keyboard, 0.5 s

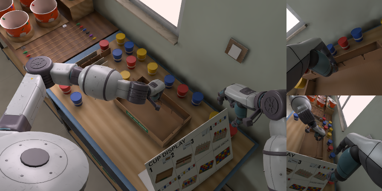R 323 779 440, 0 100 0, -37 0 93, 48, tips 22 11 153, 22 104 155, 8 55 93. L 94 1068 676, 6 99 10, -55 11 -83, 0, tips 22 -50 153, 25 -67 154, 9 -56 79. Camera 1169, 2 84 54, 100 -2 0

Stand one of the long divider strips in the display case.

R> x1 L> a1 f16 s1
